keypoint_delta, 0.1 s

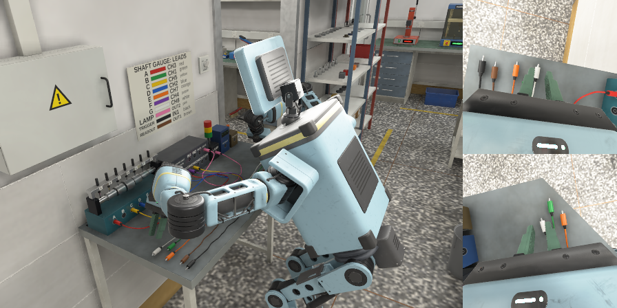R 140 750 1639, 26 86 43, 87 -1 -50, 22. L -277 752 952, -27 87 -42, -84 0 54, 22. Base. Camera 829, -1 44 90, 100 3 0

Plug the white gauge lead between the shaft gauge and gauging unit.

R504504503502500500502500499 L498503496503500498504500500 B500500500
